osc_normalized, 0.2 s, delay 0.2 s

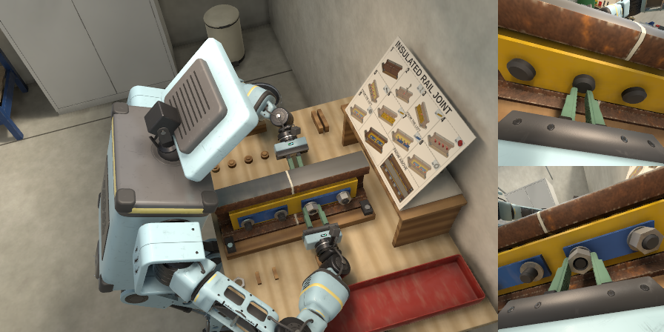R 470 -71 99, 0 100 0, 100 0 -8, 36. L 470 77 97, 1 -91 -42, -100 -2 1, 16. Base. Camera 252 -766 1316, 4 61 -79, 97 -22 -12

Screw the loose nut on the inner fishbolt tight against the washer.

[-0.004, -0.004, 0.009, -0.006, 0.669, -0.009, 0.50, 0.000, 0.000, 0.000, 0.000, 0.000, 0.000, 0.71, 0.000, 0.000, 0.000]
